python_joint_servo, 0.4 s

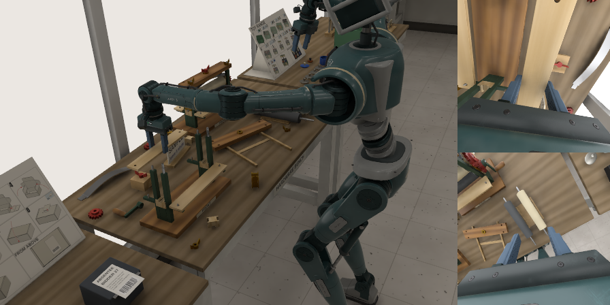R joints 128 73 -103 120 -79 96 67, 392 -320 308, 23 0 -97, -35 -94 -8, 56. L joints 97 44 -103 46 99 -88 -89, 586 442 170, 0 0 -100, 100 0 0, 47. Torso joints 389. Base. Camera -380 1523 986, 46 -73 -51, -86 -51 -5
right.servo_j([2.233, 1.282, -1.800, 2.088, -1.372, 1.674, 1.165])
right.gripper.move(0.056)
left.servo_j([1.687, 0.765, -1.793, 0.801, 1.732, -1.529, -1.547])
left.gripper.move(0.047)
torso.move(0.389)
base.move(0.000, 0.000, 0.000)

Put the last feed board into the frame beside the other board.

right.servo_j([2.235, 1.281, -1.799, 2.090, -1.371, 1.675, 1.168])
left.servo_j([1.684, 0.819, -1.793, 0.876, 1.721, -1.513, -1.526])
left.gripper.move(0.037)
